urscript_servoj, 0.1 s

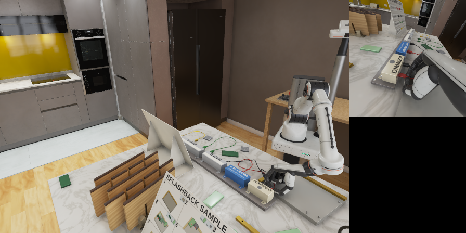R joints -20 41 84 -75 93 133, 702 24 23, 36 -25 -90, -38 -92 10, 0, tips 24 53 155, 27 76 155, 10 64 91, -14 60 83, -31 59 74. Torso joints 491. Base. Camera 1623 165 795, -72 -57 -40, -60 80 -4
servoj([-0.3549, 0.7225, 1.4610, -1.3175, 1.6281, 2.3194])
rq_move(255)
set_thumb([0.024, 0.053, 0.155])
set_index([0.027, 0.076, 0.155])
set_middle([0.010, 0.064, 0.091])
set_ring([-0.014, 0.060, 0.083])
set_little([-0.031, 0.059, 0.074])
set_torso([0.491])
set_base([0.000, 0.000, 0.0000])

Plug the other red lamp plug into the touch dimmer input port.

servoj([-0.3520, 0.7296, 1.4481, -1.3161, 1.6377, 2.3047])
rq_move(230)
set_thumb([0.024, 0.041, 0.157])
set_index([0.024, 0.093, 0.157])
set_middle([0.009, 0.062, 0.104])
set_ring([-0.014, 0.058, 0.088])
set_little([-0.030, 0.056, 0.083])
